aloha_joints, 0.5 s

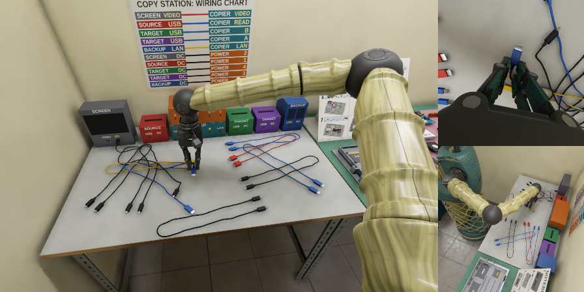R joints 108 38 66 107 -74 -76 -105, 692 -114 864, -11 2 -99, 21 98 -1, 15. Torso joints 554. Base. Head -18 40. Camera 131 -28 1412, 73 -24 -64, -31 -95 0
[1.880, 0.672, 1.156, 1.866, -1.292, -1.331, -1.835, 0.14, 0.554, 0.000, 0.000, 0.000, -0.320, 0.699]

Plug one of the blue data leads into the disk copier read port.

[1.921, 0.684, 1.096, 1.853, -1.272, -1.204, -0.934, 0.11, 0.555, 0.000, 0.000, 0.000, -0.320, 0.699]
